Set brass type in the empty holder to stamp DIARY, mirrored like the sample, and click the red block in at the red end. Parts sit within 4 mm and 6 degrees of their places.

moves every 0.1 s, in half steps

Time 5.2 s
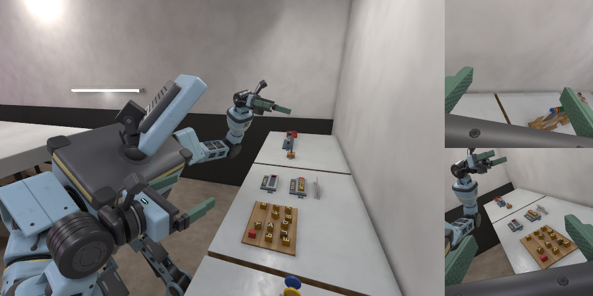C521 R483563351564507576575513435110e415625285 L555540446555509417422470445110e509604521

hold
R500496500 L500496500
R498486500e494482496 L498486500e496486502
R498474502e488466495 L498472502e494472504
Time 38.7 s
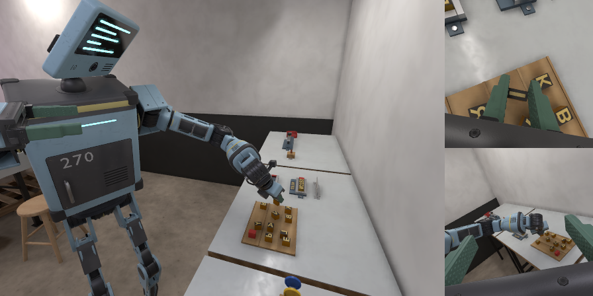C521 R429522354582507557556513418110e334576314 L556630436550579535558500418024e497577486

L503470540500488500500
L507482564500478500500
L509490584500472500500
L510496594500468500500
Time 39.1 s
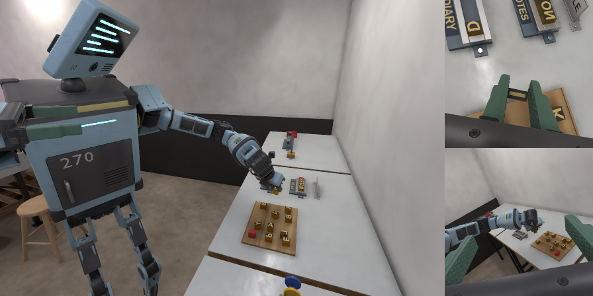C521 R429522354582507557556513418110e334576314 L557627451544579543571500429024e497574493

L510498600500466500500
L510500600500466502500
L510502598500466502500
L509504590500468500500
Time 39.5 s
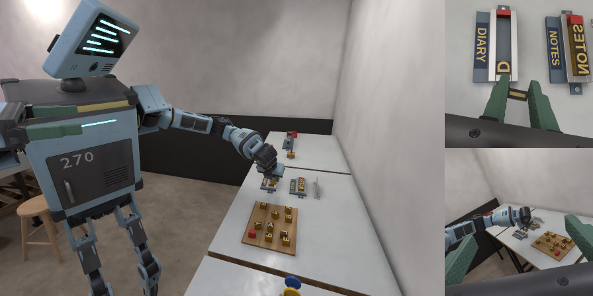C521 R429522354582507557556513418110e334576314 L559627472531579553587500450024e496571502

L507506582500472500500
L505510568500478500500
L504516552502482500500
L503520534502488500500
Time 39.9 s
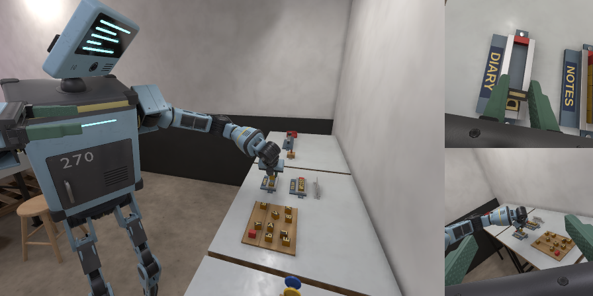C521 R429522354582507557556513418110e334576314 L560630486522579558593500464024e495569507

L501520518500494500500
L500512506
hold
hold
L500500500
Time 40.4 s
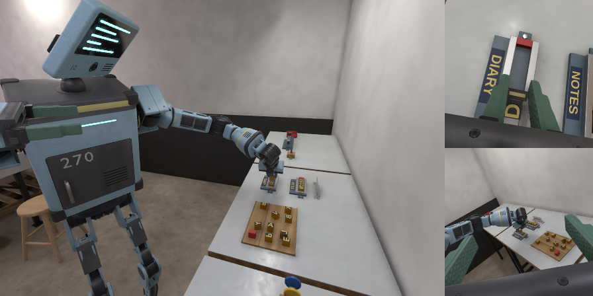C521 R429522354582507557556513418110e334576314 L560632487521579558594500466024e495570507

L502504500
L502508500
L502510498
L500512498
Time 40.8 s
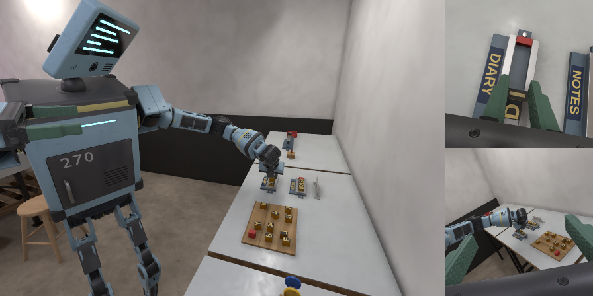C521 R429522354582507557556513418110e334576314 L561634487521579558594500466024e495571506

L500512498
L500512498
L500512498
L498512498
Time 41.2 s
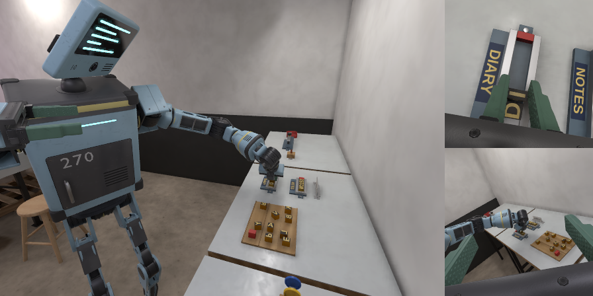C521 R429522354582507557556513418110e334576314 L561636487521579558594500466024e494572505

L498510498
L500510498
L500510498
L498510496
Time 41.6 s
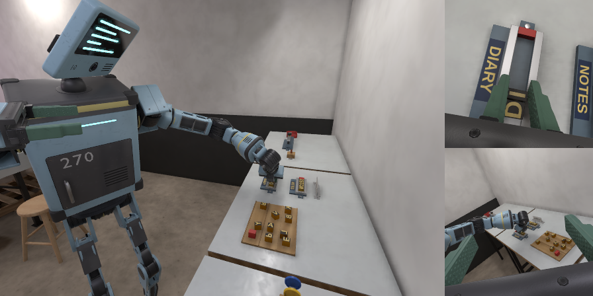C521 R429522354582507557556513418110e334576314 L560638486521579558594500466024e494573504

hold
L500502498500500500512
hold
hold
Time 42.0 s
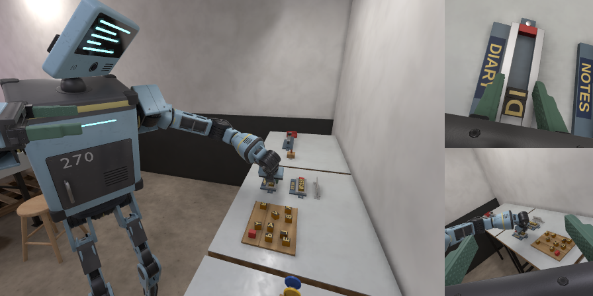C521 R429522354582507557556513418110e334576314 L560639486521579558594500466036e494574504

hold
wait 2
L500486502
L500472500
L499462488496506500500
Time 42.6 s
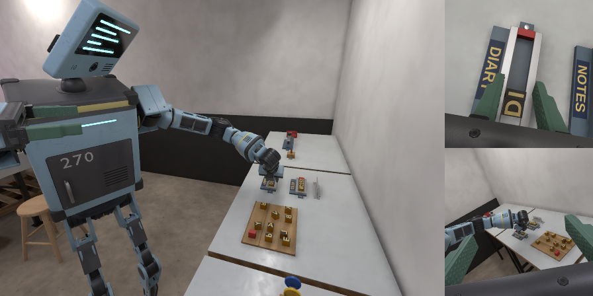C521 R429522354582507557556513418110e334576314 L560636486521579558594500466036e494572505

L494460470494516502500
L492466446488530505500
L488478421485544509500
L485488409483552511500
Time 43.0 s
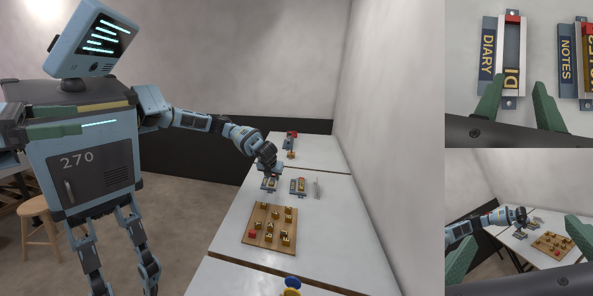C521 R429522354582507557556513418110e334576314 L558629475529584546584500446036e495569508

L482496403483554513500
L480502403483554515500
L478502401485554517500
L478502403487554519500
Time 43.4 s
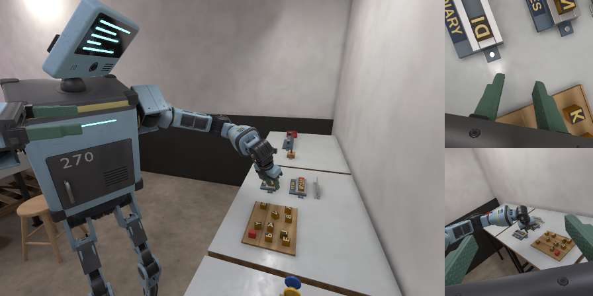C521 R429522354582507557556513418110e334576314 L554629454533592522556500417036e495569506

L476502404490554521500
L476502406492554521500e511508457
L474500406494556521500
L474500406496556520500
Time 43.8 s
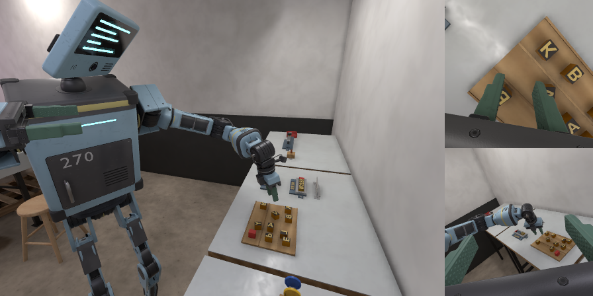C521 R429522354582507557556513418110e334576314 L549629433523597505519500402036e497572497

L475502410498554522500
L475502416502550520500
L476504424503546518500
L481506435503540516500
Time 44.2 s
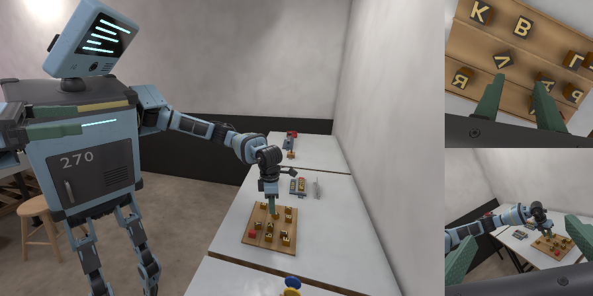C521 R429522354582507557556513418110e334576314 L544630415508600499481500402036e499574481

L486508449503532512500
L489514465503522508500
L492516479500514506500
L497510490500506502500
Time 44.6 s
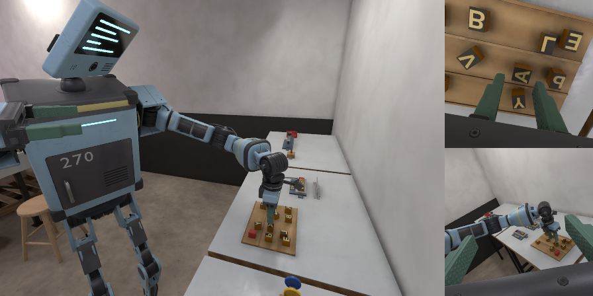C521 R429522354582507557556513418110e334576314 L541633406500600500463500407036e499575470

hold
hold
hold
L500516500
